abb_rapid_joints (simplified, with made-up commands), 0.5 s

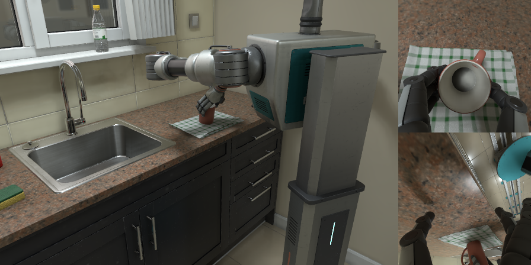R joints 81 43 -97 99 95 -60 -123, 609 -183 208, 0 37 -93, -100 7 3, 118, tips 0 -69 145, 23 102 129, 0 67 147, -23 102 130. L joints 82 27 -94 102 -133 89 9, 594 126 247, 54 19 -82, 34 -94 0, 71, tips 0 45 145, 23 -38 147, 0 -44 147, -23 -40 146. Torso joints 782. Base. Camera -783 679 750, 86 -32 -39, -35 -94 -2
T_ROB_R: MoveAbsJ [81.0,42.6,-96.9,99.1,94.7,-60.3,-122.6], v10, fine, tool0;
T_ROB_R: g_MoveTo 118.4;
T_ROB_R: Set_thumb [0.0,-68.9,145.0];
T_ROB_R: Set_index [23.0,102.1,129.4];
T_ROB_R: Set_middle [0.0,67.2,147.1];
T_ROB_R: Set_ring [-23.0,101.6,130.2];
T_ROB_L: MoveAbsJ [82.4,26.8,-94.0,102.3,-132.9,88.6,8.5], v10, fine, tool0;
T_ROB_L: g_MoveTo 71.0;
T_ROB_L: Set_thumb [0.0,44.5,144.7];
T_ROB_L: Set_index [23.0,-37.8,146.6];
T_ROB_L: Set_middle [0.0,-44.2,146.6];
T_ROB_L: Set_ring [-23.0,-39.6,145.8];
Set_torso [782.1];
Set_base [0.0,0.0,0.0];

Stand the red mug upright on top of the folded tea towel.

T_ROB_R: MoveAbsJ [81.1,42.6,-96.9,99.2,94.7,-60.4,-122.5], v10, fine, tool0;
T_ROB_R: g_MoveTo 118.0;
T_ROB_R: Set_thumb [0.0,-68.8,145.1];
T_ROB_R: Set_index [23.0,102.4,129.2];
T_ROB_R: Set_middle [0.0,67.1,147.2];
T_ROB_R: Set_ring [-23.0,102.6,129.6];
T_ROB_L: MoveAbsJ [82.0,27.6,-91.5,96.0,-124.5,85.7,1.0], v60, fine, tool0;
T_ROB_L: g_MoveTo 56.1;
T_ROB_L: Set_thumb [0.0,21.0,141.0];
T_ROB_L: Set_index [23.0,-25.6,144.8];
T_ROB_L: Set_middle [0.0,-32.1,145.8];
T_ROB_L: Set_ring [-23.0,-26.7,144.5];
Set_base [-0.1,0.0,0.0];
